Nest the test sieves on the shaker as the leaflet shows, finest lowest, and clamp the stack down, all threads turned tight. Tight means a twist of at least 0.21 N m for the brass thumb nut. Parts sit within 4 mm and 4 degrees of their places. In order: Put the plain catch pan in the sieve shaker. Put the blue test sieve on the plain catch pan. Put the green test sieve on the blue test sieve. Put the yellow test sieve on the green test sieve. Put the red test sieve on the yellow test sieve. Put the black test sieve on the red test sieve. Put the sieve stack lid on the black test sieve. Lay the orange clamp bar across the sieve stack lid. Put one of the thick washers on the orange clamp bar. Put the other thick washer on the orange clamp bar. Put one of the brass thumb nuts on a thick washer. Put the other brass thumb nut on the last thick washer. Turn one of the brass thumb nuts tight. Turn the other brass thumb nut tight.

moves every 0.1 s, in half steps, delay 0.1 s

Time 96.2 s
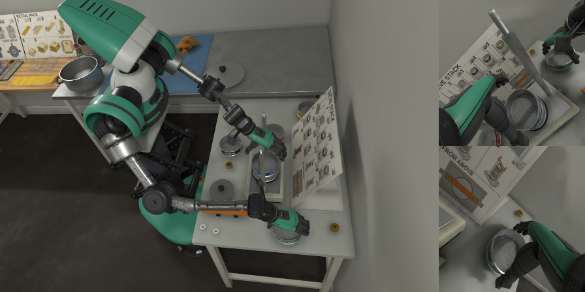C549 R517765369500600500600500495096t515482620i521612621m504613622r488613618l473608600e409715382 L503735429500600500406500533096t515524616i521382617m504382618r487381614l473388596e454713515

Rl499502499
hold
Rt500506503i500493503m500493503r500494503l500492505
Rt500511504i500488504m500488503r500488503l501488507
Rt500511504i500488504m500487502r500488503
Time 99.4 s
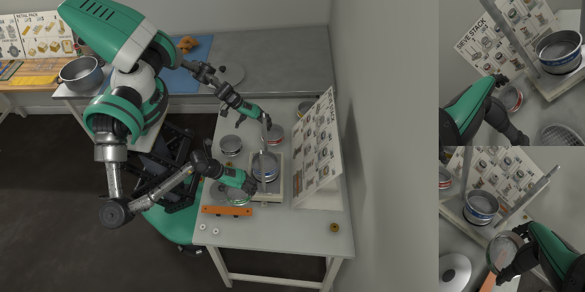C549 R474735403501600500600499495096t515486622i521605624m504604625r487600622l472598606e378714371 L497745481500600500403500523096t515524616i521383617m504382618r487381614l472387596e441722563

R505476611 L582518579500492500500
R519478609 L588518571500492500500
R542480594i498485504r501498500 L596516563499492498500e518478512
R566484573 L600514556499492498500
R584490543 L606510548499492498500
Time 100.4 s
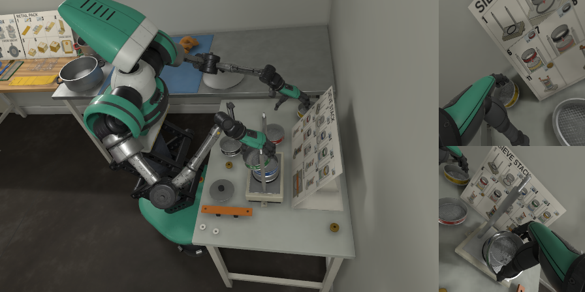C549 R500729431498600500600502495069t516511628i520592628m504597625r488598622l472598606e414719390 L546753509499600500400499509096t515524616i521383617m504382618r487381614l472387596e454712559

R513502494t500508499i501494500m500496500 L583508531499494498500
R505500496t499479496i501510497m500502500r500500499 L559506519
Rt500472496i501510497 L527502507501498498500
Rt500487499i500507499m500501500
Rt500511501i500494501m500495500 L499498498
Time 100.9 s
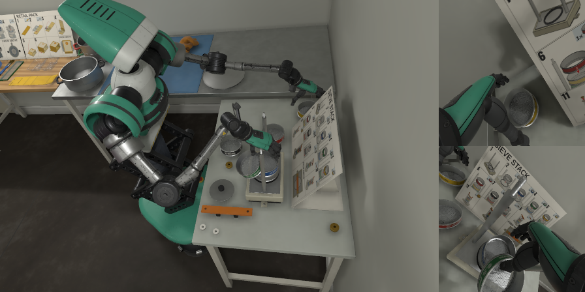C549 R503729430499600500600501495082t515499625i521595626m504596625r488597621l472598606e414718390 L562755515499600500400499506096t515524616i521383617m504382618r487381614l472387596e460707552

Rt501522501i500491501m500489499r500493500l500494502
Rt501518501i500492501
Rt500486497i500506498m500506500r500501500l500500501 L500500500
Rt499477497l500505499
hold
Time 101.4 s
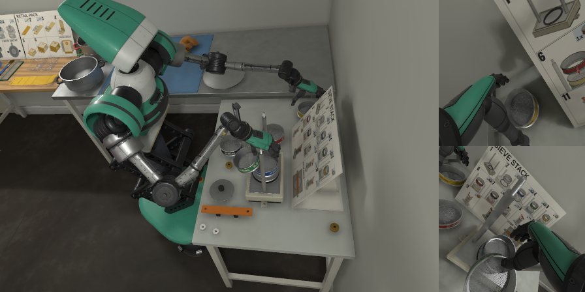C549 R502729430499600500600501495068t515509626i521591626m504591625r488594622l472594607e414718390 L562755515500600500400500506096t515524616i521383617m504382618r487381614l472387596e460707552

hold
hold
hold
Rt501502500
Rt501503500
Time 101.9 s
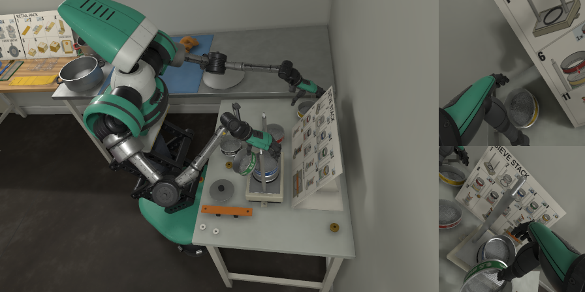C549 R502729430499600500600501495089t514492624i521596625m504596625r488596621l473596607e414718390 L562755515500600500400500506096t515524616i521383617m504382618r487381614l472387596e460707552

Rt501504500
hold
Rt500503501
hold
Rt500503501
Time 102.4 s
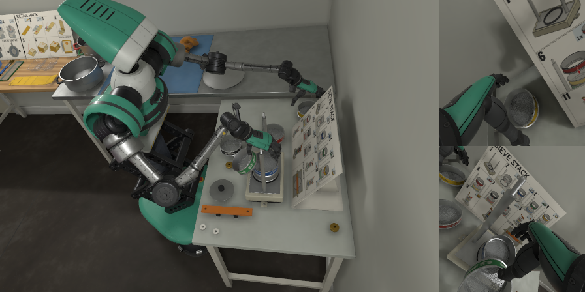C549 R502729430499600500600501495085t515496624i521596625m504596625r488596621l473596607e414718390 L562755515500600500400500506096t515524616i521383617m504382618r487381614l472387596e460707552

hold
hold
hold
Rt499502500
hold
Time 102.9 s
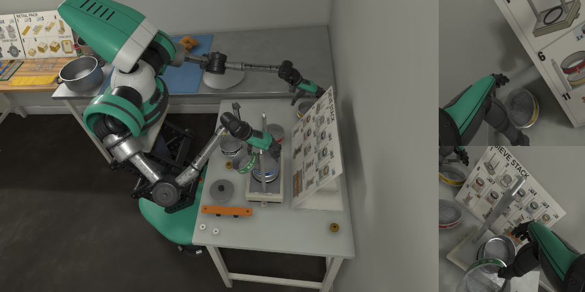C549 R502729430499600500600501495084t515497624i521596625m504596625r488596621l473596607e414718390 L562755515500600500400500506096t515524616i521383617m504382618r487381614l472387596e460707552

hold
hold
hold
Rt500500501
hold
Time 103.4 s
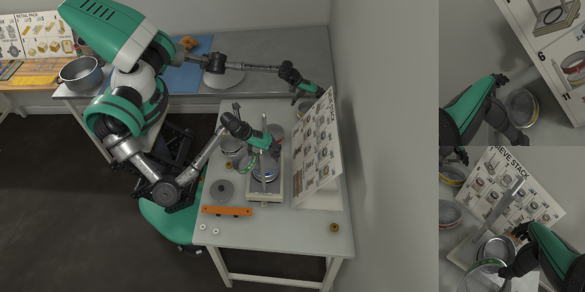C549 R502729430499600500600501495083t515498624i521596625m504596625r488596621l473596607e414718390 L562755515500600500400500506096t515524616i521383617m504382618r487381614l472387596e460707552

hold
hold
Rt501501500
L498496501
Rt501501499 L494480500
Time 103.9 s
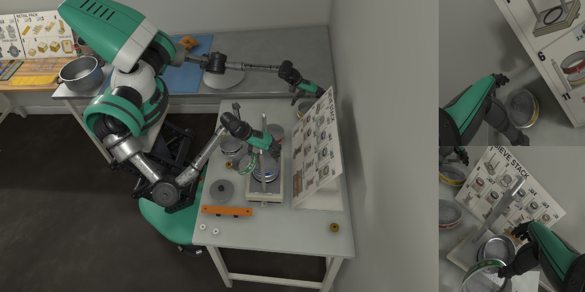C549 R502729430499600500600501495084t515497625i521596625m504596625r488596621l473596607e414718390 L562755515500600500400500506096t515524616i521383617m504382618r487381614l472387596e460707552

R500502500 L482464496502504499500
R500504500 L454458482503512497500
R500504500t500501500 L425464467507520494500
L404472453508524492500
R500502500 L397478449508528492500
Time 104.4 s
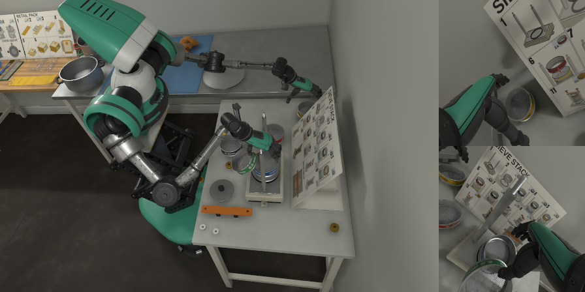C549 R503729430499600500600501495084t515497624i521596625m504596625r488596621l473596606e414719390 L551747511504600503401503515096t515524616i521383617m504382618r487381614l472387596e454711561

R500504500 L394482446508530492500
R500504500 L397484447508530492500
R500504500 L397484447508528492500
L395484448509528494500e475500530
R500502500t499501501 L394482446509530494500
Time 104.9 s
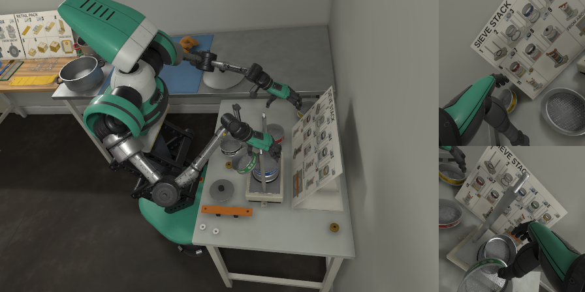C549 R503730430499600500600501495084t515497624i521596625m504596625r488596621l473596606e414719390 L525742499514599508408510539096t515524616i521383617m504382618r487381614l472387596e445714571

L395482448509530494500
L396484445508530492500
L397484447510528491500
Rt500501500 L395484448510528491500
L395482448508530492500
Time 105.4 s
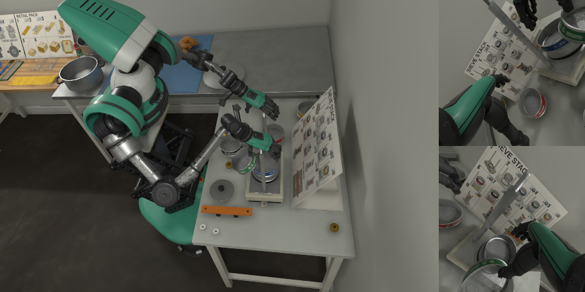C549 R503731430499600500600501495084t515497625i521596625m504596625r488596621l473596606e414719390 L499737486524596511422513561096t515524616i521383617m504382618r487381614l472387596e441715573

L396482445508530492500
L401482440510532491500
L412484429513538488500
L427484416515546486500e534512443
L451486405517552485500e544502434
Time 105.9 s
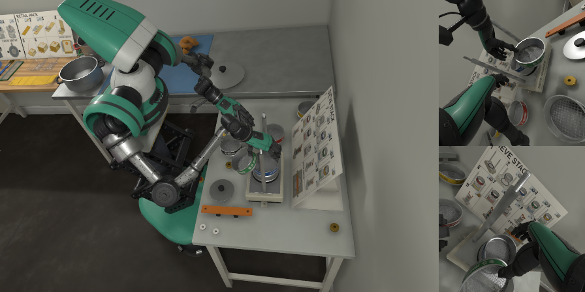C549 R502731430499600500600501495084t515497625i521596625m504596625r488596621l473596606e414719390 L475733471537592510444514582096t515524616i521383617m504382618r487381614l472387596e443719565

L475486399516554483500e549494429
Rt501501500 L491488397516556483500
L500492401514554484500
L507494413511542487500
L513496426506528492500
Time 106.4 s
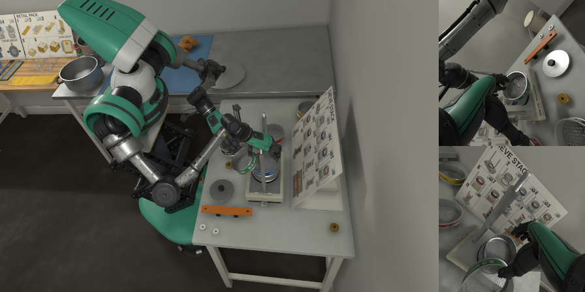C549 R503731430499600500600501495084t515497624i521596625m504596625r488596621l473596606e414719390 L471730446553585501488506599096t515524616i521383617m504382618r487381614l472387596e454717547

L518500437503516495500
L520504445
Rt500501500 L518504460
L514502474
L507500488
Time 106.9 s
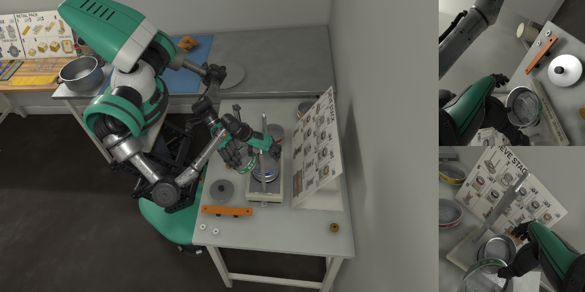C549 R503731430499600500600501495084t515497624i521596625m504596625r488596621l473596606e414719390 L474730432556583498498503600096t515524616i521383617m504382618r487381614l472387596e457715536

L503500495
Rt499501500
hold
L500500500
hold
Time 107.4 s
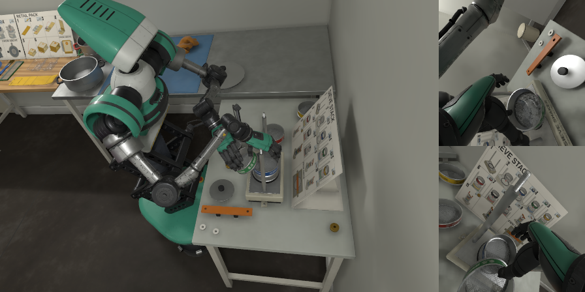C549 R503731430499600500600501495084t515497624i521596625m504596625r488596621l473596606e414719390 L475730431556583498498504600096t515524616i521383617m504382618r487381614l472387596e457715536

hold
hold
L505512503497502505500
L512522505496502509500
L516528506496502509500
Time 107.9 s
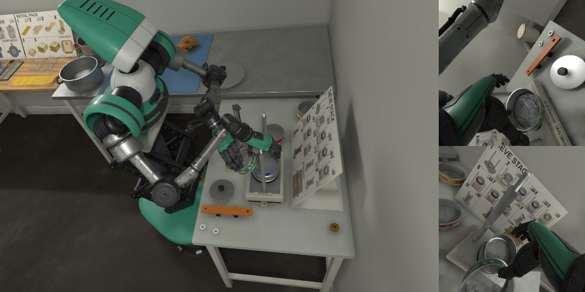C549 R503731430499600500600501495084t515497624i521596625m504596625r488596621l473596606e414719390 L476733432553585497499505600096t515524616i521383617m504382618r487381614l472387596e456716538

L513526503
L513526501
L512524499t500499501i500503502m500503502r500503502l499501501
L512520499t500496502i500501501m500501500r500505503
Rt501500500 L510516499t500490504i500505502m500503501r500504503
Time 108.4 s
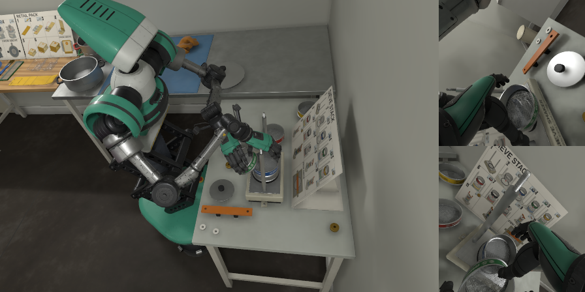C549 R503731430499600500600501495084t515497624i521596625m504596625r488596621l473596606e414719390 L479739432551586496499506600096t515523617i521384618m504383619r488384616l472389597e455717539

L506510500t500497502i500501501m500501501
Lt500494502i500505502m500502501
Lt500487503i500508503m500504501
Lt500502499i500501500m500499500
Lt500497501i500502501m500501501r500505503l500504503
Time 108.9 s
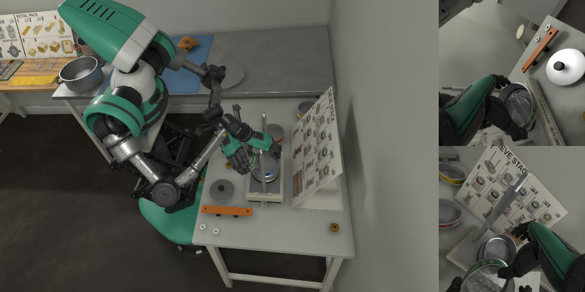C549 R503731430499600500600501495084t515497624i521596625m504596625r488596621l473596606e414719390 L480740432551586496499506600096t516511621i521391621m504386620r488385617l472389597e455717540

Rt500501501 Lt500496501i500503501m500502501
Lt500484503i499509503m500506502r500505503l500504503
Lt500482503i499510503m500507502
Rt500502500 Lt500483503i500511504r500502501l500502501
Li500512504m500504501l500502501
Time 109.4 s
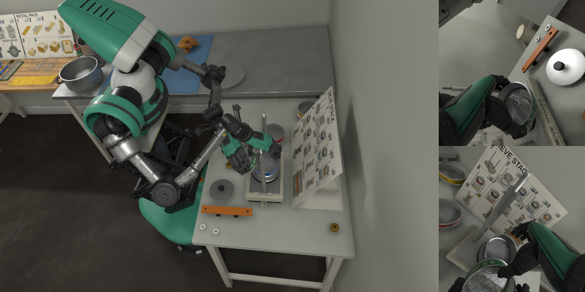C549 R503731430499600500600501495084t515497625i521596625m504596625r488596621l473596606e414719390 L480740432552586495499506600096t515509622i521392622m504391622r488391621l472394601e455717540

Lt500483503i500513504r500502501
Rt500502500 Lm500504502l500501501
Lt500482503i499513504r500502500
Li499513504m500504501
hold
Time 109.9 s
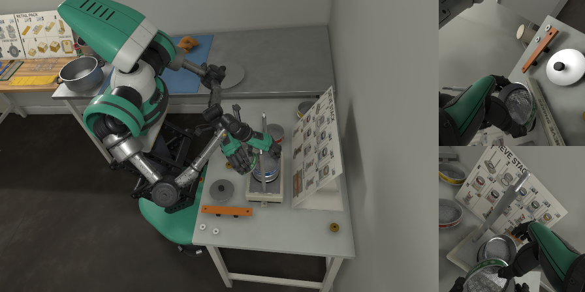C549 R502731430499600500600501495084t515497624i521596625m504596625r488596621l473596606e414719390 L480740432552586495499506600096t515509623i521392623m504392623r488394621l472396602e455717540

Lt501480503i499515504m500505501r500501500l500501501
hold
Lt501485502i499511503m500504501
Rt500501500 Lt500495501i500504501m500501500l500499500
Lt500501500i500499500m500499500r500499500l500499499
Lt500501499i500499499m500498499r500498500l500498499
Lt500502499i500498499m500498498r500497499l500496498
Lt500502499i500498499m500497498r500497499
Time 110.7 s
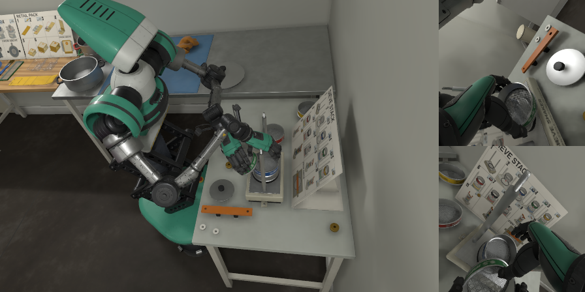C549 R503731430499600500600501495084t515497624i521596625m504596625r488596621l473596606e414719390 L480740432552586495499506600096t515511622i521390621m504390622r488393621l472396602e455717540

Lt500503498i500497498r500496498l500496497
Lt500504498m500498499r500495498l500496497
Lt500505498i500498498m500498499r500493496
Lt500506498i500498499m500497499l500496497
hold
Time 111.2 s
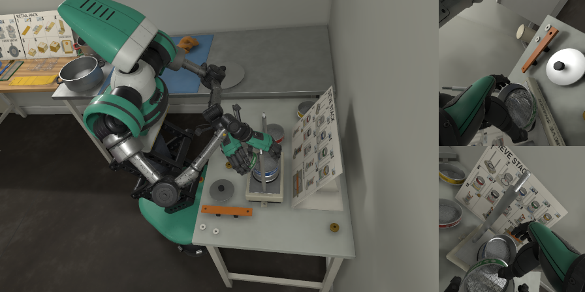C549 R503731430499600500600501495084t515497624i521596625m504596625r488596621l473596606e414719390 L480740432552586496499506600096t515517619i522386619m504386620r488385617l473394601e455717540

L502502499t500503499
L504506499t500502499
L504506499
Rt500501501
hold
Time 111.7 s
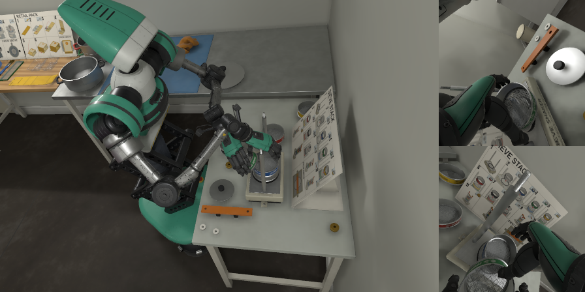C549 R503731430499600500600501495084t515497624i521596625m504596625r488596621l473596606e414719390 L481741431551586496499506600096t515521618i522385619m504385620r488384616l473394601e454717540

Lt500498502i500502502m500502502r500503502l499504503
Lt500492505i500508505m500508505r500509505l499505503
Lt500489506i499512506m500512505r500513505
Rt500501500 Lt500487504i499515504m500513503r500513503l499504502
Lt500499500i499503501m500512501r500511501l499502501
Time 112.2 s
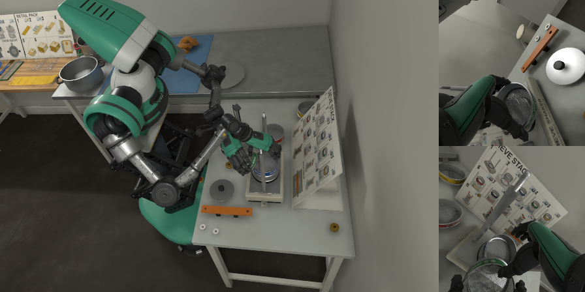C549 R502730430499600500600501495084t515497625i521596625m504596625r488596621l473596606e414719390 L481741431552586495499506600096t515517621i521391623m504395625r488397622l473402605e454717540

Rt500501499 Lt500487504i500506502m500499500r500501500l499497499
Rt500501499 Lt500476506i500508503m500500501
Lt500467506i500514504m500503501
Lt500470505i499516505m500507501
Lt500473504i499518505r500501500
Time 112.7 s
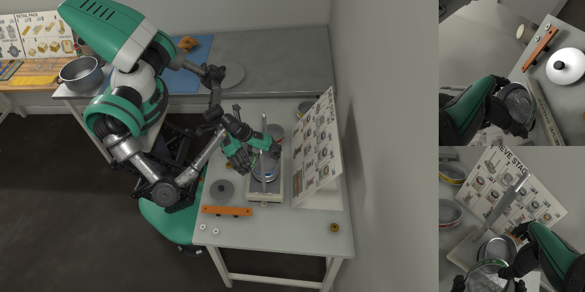C549 R502730430499600500600501495084t515497624i521596625m504596625r488596621l473596606e414719390 L480741431552586495499506600096t516511623i522390623m503393625r487397621l472400605e454717540

Lm501510501r500506501
Rt501502501 Lt499475504i498519505
hold
Li498516504r501503501
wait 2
L501500502
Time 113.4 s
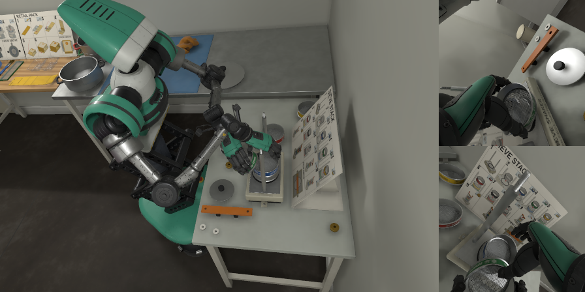C549 R502730430499600500600501495084t515497624i521596625m504596625r488596621l473596606e414719390 L480741431552586495499506600096t515513623i522393623m503394625r487399622l472400605e454717540

L499498502
L498496501
L498494501
L498494499
Rt499501500
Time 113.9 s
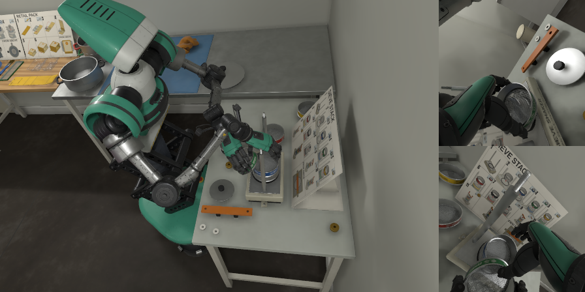C549 R503731430499600500600501495083t516498624i521596625m504596625r488596621l473596606e414719390 L480740432551586496499506600096t515513623i521393623m504394625r487399622l472400605e455717540

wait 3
L498498501
hold
L498498501
L498498501
hold
hold
